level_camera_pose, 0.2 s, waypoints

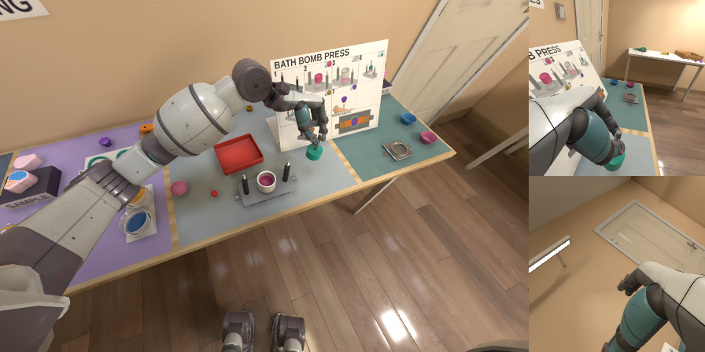R 466 -63 301, -73 -5 68, 68 -20 71, 119, tips 21 -14 152, 30 130 154, 6 130 155. L 158 440 401, 42 79 -44, -74 1 -68, 0, tips 21 -46 153, 24 -72 155, 9 -55 79. Base. Head 4 59. Camera 591, 0 85 52, 100 0 0
R616484325427495568568480571119t500500500i500500500m500500500 L540610350542579456426501432000t500500500i500500500m500500500 B500500500 E500500

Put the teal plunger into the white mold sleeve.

R616484325427496569568481571119 L529603350545579458429503429000t503488496i502513495
